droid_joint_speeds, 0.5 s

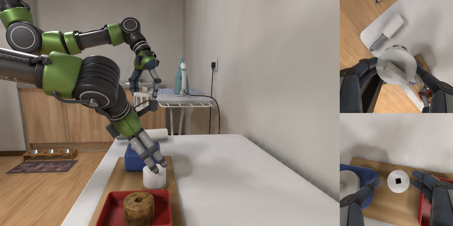R joints 2 -4 81 50 -60 55, 538 -161 824, 53 1 -85, 2 -100 0, 68, tips 0 -43 145, 12 42 147, -12 42 147. L joints -6 13 91 28 -78 132, 579 123 962, -2 2 -100, 59 -81 -3, 76, tips 0 47 145, 12 -45 147, -12 -45 147. Torso joints 760. Base. Camera 428 -627 1028, 31 93 -19, 95 -32 0

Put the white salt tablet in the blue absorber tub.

[0.00, 0.06, -0.24, 0.09, 0.11, -0.17, 0.41, 0.000, 0.000, 0.000, 0.000, 0.000, 0.000, 0.000, 0.000, 0.000, 0.00, 0.00, 0.00, 0.00, 0.00, 0.00, 0.51, 0.000, 0.000, 0.000, 0.000, 0.000, 0.000, 0.000, 0.000, 0.000, 0.000, 0.000, 0.000, 0.000]
